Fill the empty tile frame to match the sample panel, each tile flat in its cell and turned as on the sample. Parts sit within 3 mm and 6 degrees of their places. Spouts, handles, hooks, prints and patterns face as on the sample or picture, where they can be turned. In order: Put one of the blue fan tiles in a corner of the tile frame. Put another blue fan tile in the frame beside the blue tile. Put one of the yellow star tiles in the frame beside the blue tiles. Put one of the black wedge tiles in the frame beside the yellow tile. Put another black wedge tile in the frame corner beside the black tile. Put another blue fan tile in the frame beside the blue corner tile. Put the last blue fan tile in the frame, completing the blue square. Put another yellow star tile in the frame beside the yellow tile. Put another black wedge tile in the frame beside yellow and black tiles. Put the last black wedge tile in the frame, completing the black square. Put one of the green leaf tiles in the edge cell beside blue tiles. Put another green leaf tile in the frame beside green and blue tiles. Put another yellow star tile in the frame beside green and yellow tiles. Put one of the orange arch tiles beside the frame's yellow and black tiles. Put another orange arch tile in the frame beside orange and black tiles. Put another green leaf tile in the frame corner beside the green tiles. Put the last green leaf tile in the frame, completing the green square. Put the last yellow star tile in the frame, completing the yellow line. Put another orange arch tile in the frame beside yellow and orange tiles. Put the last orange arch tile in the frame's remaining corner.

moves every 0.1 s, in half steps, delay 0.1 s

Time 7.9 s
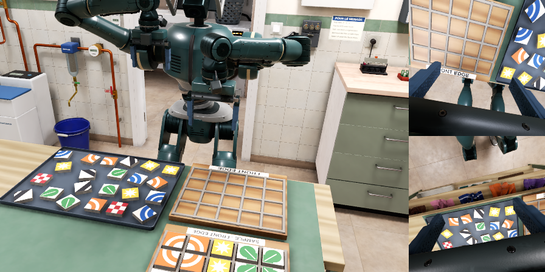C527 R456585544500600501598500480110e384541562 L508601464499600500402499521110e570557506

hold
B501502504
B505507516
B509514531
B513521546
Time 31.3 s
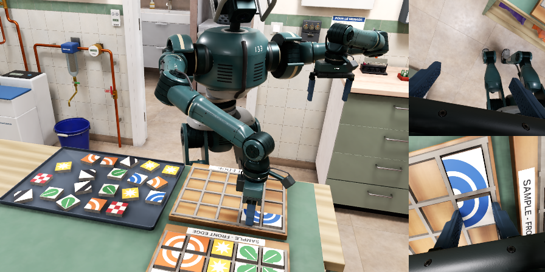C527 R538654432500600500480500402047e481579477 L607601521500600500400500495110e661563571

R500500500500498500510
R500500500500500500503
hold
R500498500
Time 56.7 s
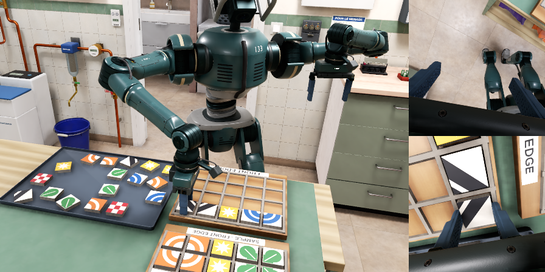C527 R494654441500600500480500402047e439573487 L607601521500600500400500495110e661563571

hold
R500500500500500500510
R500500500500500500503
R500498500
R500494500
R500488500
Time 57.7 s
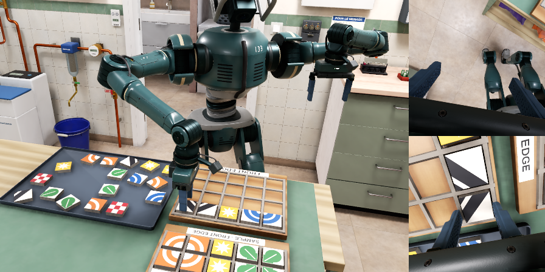C527 R492649443500600500480500402050e436571489 L607601521500600500400500495110e661563571

R436486558500508500500
R417494574500510500500
R407498580502512500500
R405502585502514500500
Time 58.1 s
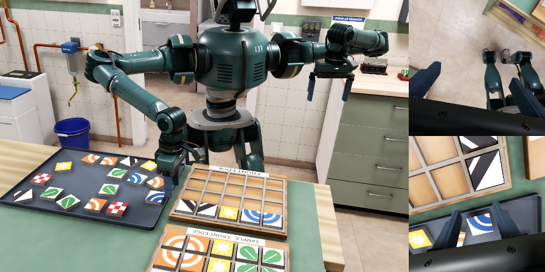C527 R478647455500600499474500404050e419572503 L607601521500600500400500495110e661563571

R407502584502512502500
R413502578502510502500
R426502567500510500500
R447502550500508500500
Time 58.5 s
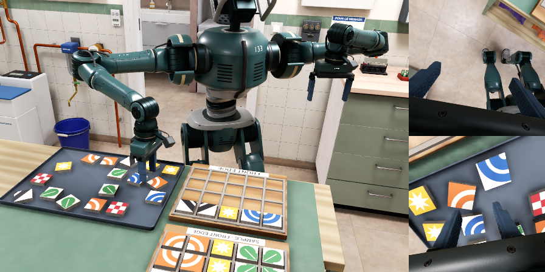C527 R459647472500600500465500406050e404579526 L607601521500600500400500495110e661563571

R470502526
R487502511
hold
hold
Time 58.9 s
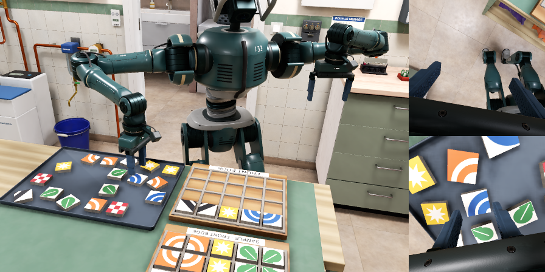C527 R453647477500600499463500407050e402581532 L607601521500600500400500495110e661563571

hold
R498508500502500500508
R498518500
R498528502
R498532502
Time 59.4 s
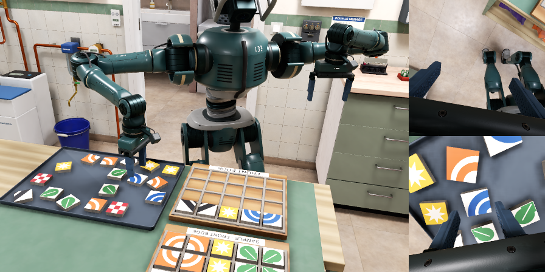C527 R453650478500600500463500407058e402581531 L607601521500600500400500495110e661563571

R498532500
R498528500
R500520500
R500514500
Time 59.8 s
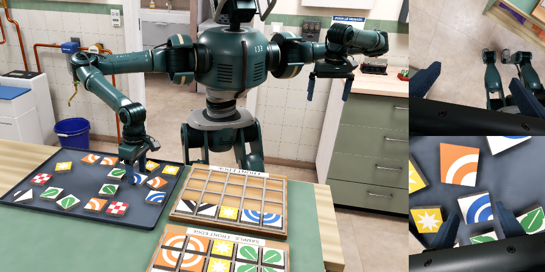C527 R453656478500600501463501407058e403581530 L607601521500600500400500495110e661563571

hold
R500502500
hold
hold
R500500500498500502480
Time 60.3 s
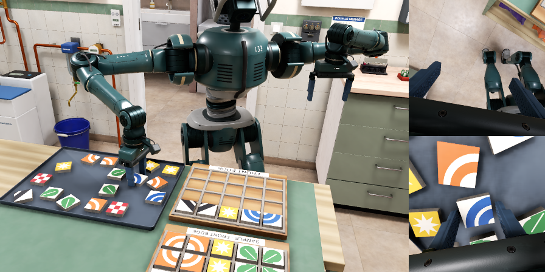C527 R453657478500600500463501407058e403581530 L607601521500600500400500495110e661563571

hold
R500500500500500500500
hold
R500498500
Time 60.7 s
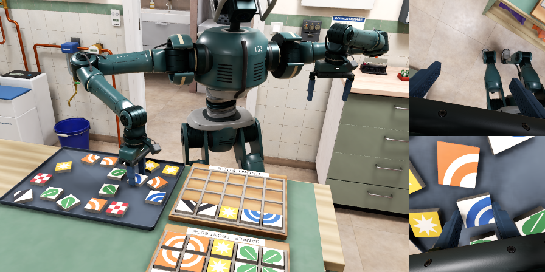C527 R453657478500600500463500407047e403581530 L607601521500600500400500495110e661563571

R500494500
R502484500
R502470500
R512462497
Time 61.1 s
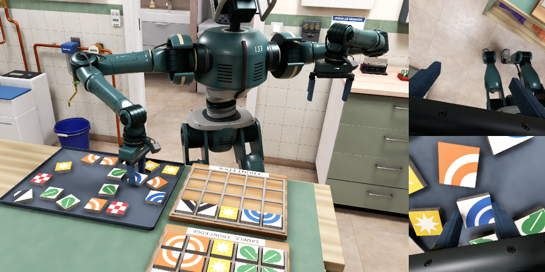C527 R453655478500600500463500407047e402581531 L607601521500600500400500495110e661563571

R527460490
R555466480500498500500
R582478470500496500500
R604488463500494500500e553464398
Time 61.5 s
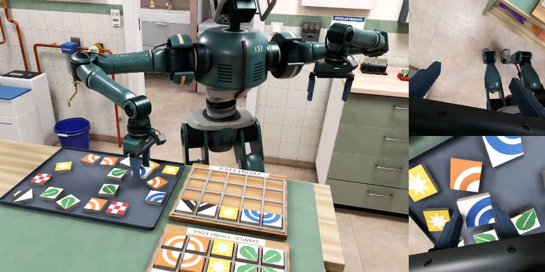C527 R459648476500600500463500407047e404580526 L607601521500600500400500495110e661563571

R618496460500494500500
R622498460500494500500
R622500460500494498500
R622500460498494498500
